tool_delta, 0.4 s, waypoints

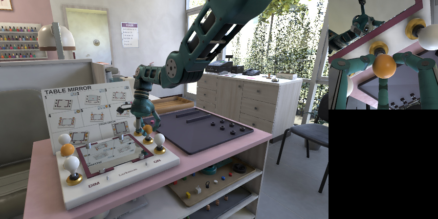R -81 335 760, 12 96 23, 41 -26 87, 37, tips 0 -25 152, 25 14 152, -24 14 152. Base. Camera 427, -1 30 95, 100 2 0

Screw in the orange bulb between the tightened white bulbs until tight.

R502501499501473603486t500511496i485492494m516489492 B500500500
